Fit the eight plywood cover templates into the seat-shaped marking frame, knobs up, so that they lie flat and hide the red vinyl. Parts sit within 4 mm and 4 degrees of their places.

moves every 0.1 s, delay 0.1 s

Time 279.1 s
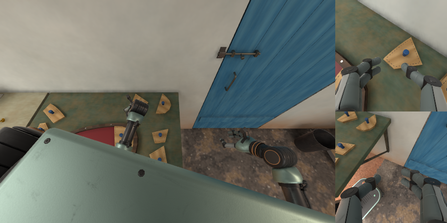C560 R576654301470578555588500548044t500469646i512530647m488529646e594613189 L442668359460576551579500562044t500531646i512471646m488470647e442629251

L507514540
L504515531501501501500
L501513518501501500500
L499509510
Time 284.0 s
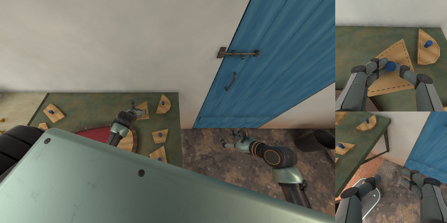C560 R576654301470578555588500548044t500469646i512530647m488529646e594613189 L451669350504575566600501492013t500515645i512485647m488485646e420624237

L506494475500518500500
L505495481500514500500
L503497489
L501499496500503500500
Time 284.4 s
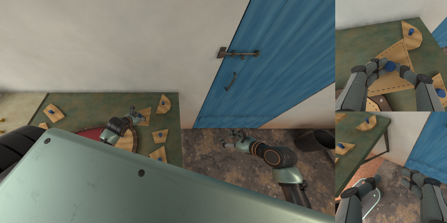C560 R576654301470578555588500548044t500469646i512530647m488529646e594613189 L455667340521575563595501468013t500515645i512485647m488485646e409618231

hold
hold
hold
hold
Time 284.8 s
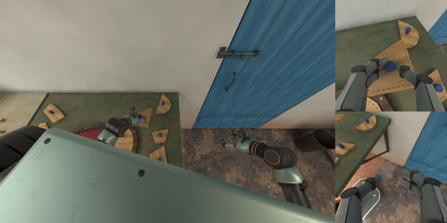C560 R576654301470578555588500548044t500469646i512530647m488529646e594613189 L455667339522575562594501466013t500515645i512485647m488485646e408618231

B499502500
B496509500
B491519499
L497500499500500499500 B485529499
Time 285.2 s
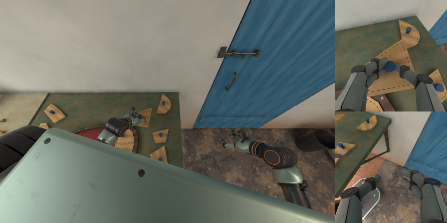C560 R575654301470578555588501548044t500469646i512530647m488529646e593613189 L454667339522575562594501466013t500515645i512485647m488485646e407618231

B480538498
B476546498
L497499498 B474553498
B472557498
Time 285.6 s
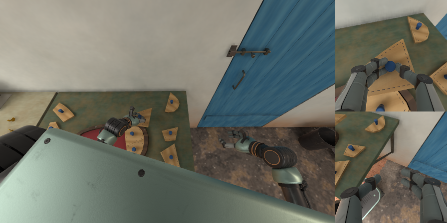C560 R575654301470578555588500548044t500469646i512530647m488529646e596613190 L455667338523575562594500466013t500515645i512485647m488485646e409617231

B470560497
B468563497
B469563497
B469563497
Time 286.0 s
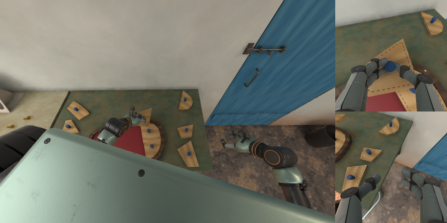C560 R576654301470578555588500548044t500469646i512530647m488529646e598613190 L455667338523575562594500466013t500515645i512485647m488485646e411617231

B470560497
B472555498
B475549498
B480540499
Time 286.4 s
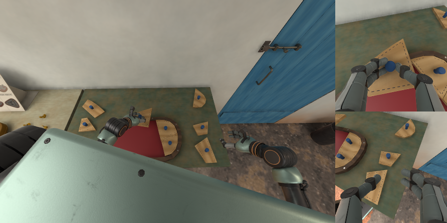C560 R576653301471578555588500548044t500469646i512530647m488529646e598613190 L456667339523575562594500466013t500515645i512485647m488485646e411617231

B483533499
B489523499
B494513499
hold
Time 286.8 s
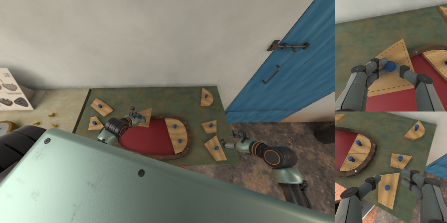C560 R576653301471578555588500547044t500469646i512530647m488529646e596613190 L456667339523575562594500466013t500515645i512485647m488485646e409618231

hold
hold
hold
hold
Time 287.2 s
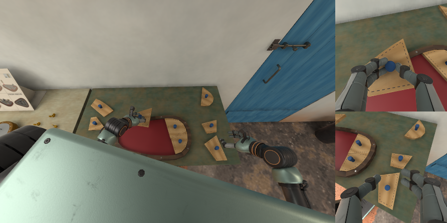C560 R576654301470578555588500548044t500469646i512530647m488529646e593613189 L455667338523575562594500466013t500515645i512485647m488485646e406617231

hold
L500505491500504500500
L502511482499507500500
L502517475499509499500
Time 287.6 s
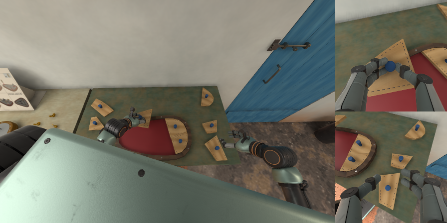C560 R576654301470578555588500548044t500469646i512530647m488529646e594613189 L456669335526575561592500461013t500515645i512485647m488485646e406616228

L502519475499510499500
L501516481499508499500
L500512489
L500506496500502500500
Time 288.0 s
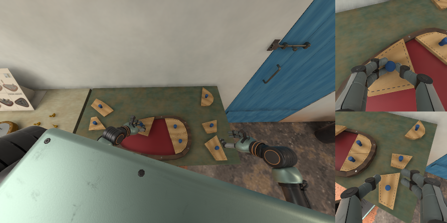C560 R576654301470578555588500548044t500469646i512530647m488529646e594613190 L456675328532576557588498452013t500515645i512485647m488485646e404613225

hold
hold
hold
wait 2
L500500500
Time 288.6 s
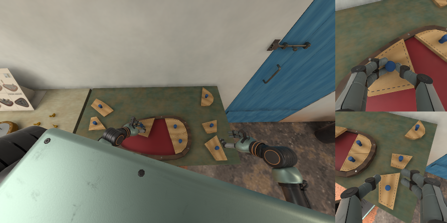C560 R576654301470578555588500548044t500469646i512530647m488529646e594613189 L456676327533576557587499451013t500515645i512485647m488485646e404613224

L501500500
hold
hold
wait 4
L500502500
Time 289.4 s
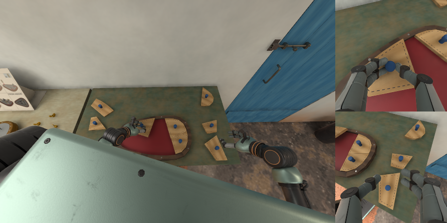C560 R576654301470578555588500548044t500469646i512530647m488529646e594613189 L457677327533576557587499451013t500515645i512485647m488485646e405614224

L501506500
L501508500
L500509500
L499508500
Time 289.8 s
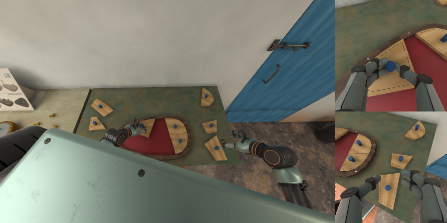C560 R576654301470578555588500548044t500469646i512530647m488529646e594613189 L457679328533576557587499451013t500515645i512485647m488485646e407614224

L499506501
L499505501
L499504501
hold
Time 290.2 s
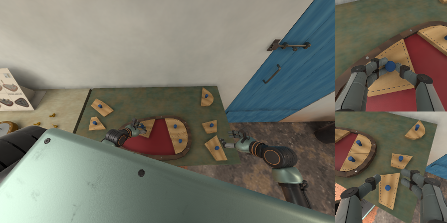C560 R576654301470578555588500548044t500469646i512530647m488529646e594613189 L457682328533576557587499451013t500515645i512485647m488485646e408615225

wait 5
Lt500492497i500507498m500506498
L500501500t500500499i500501500m500501500
L500500500t500502500i500499500m500499500
Lt500502500i500497500m500497500
Lt500503500i500496500m500496500
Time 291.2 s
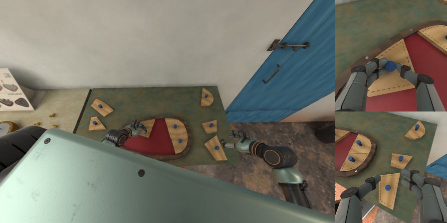C560 R576654301470578555588500548044t500469646i512530647m488529646e594613189 L457683328533575557587499451016t500517645i512485647m488484646e408616225

Lt500507500i500491500m500491500
L499499499t500513500i500487500m500488500
Lt500511500
hold
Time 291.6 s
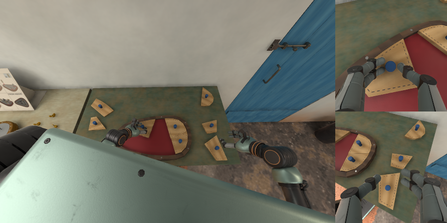C560 R576654301470578555588500548044t500469646i512530647m488529646e594613189 L457683328533576557587499451030t500524645i512477647m488477646e408616225

Lm500497500
L500494500
L500481500
L494473501500497500500
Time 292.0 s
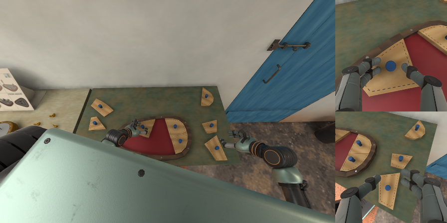C560 R576654301470578555588500548044t500469646i512530647m488529646e594613189 L457682328533576557587499451044t500531645i512470647m488471646e408615225

L482473504499492501500
L472478508499487501500
L465484513500483500500
L462490517500480500500
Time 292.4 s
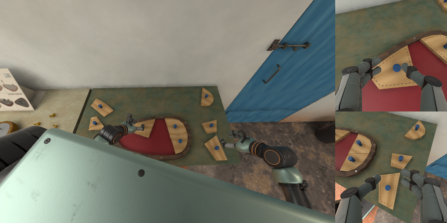C560 R576654301470578555588500548044t500469646i512530647m488529646e594613190 L450672330526576559592499460044t500531645i512470647m488470646e397610228

L461493519500479500500
L461494519499479501500
L462495519499480501500
L462497519500480501500
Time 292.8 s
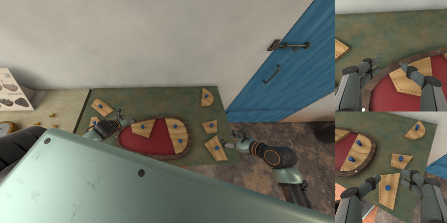C560 R576654301470578555588500548044t500469646i512530647m488529646e594613189 L432668338507577563600499490044t500531645i512470647m488470646e384602239

L462498519500480500500
L462498520500479500500
L463498520499480500500
L462500520499480501500
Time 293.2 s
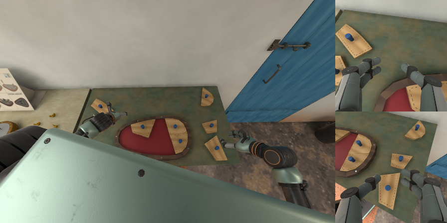C560 R576654301470578555588500548044t500469646i512530647m488529646e594613189 L418668346491577563599499515044t500531645i512470647m488470646e381600245

L462501520499480501500
L462502520499480500500
L462502521500480500500
L462503521500481500500
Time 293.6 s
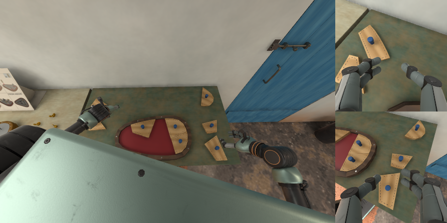C560 R576654301470578555588500548044t500469646i512530647m488529646e594613189 L402668354474578556591500542044t500531645i512470647m488470646e381601254

L462505521499481500500
L463507521499481500500
L468509519500483500500
L474509515500487501500
